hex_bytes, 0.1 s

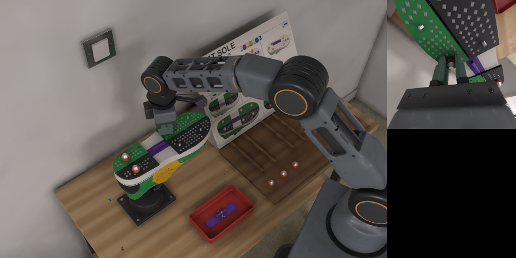R -87 891 753, 0 100 0, 22 0 -98, 18. Camera 1118, -1 77 64, 100 1 0

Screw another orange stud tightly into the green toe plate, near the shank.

804801804801802AA6FFF
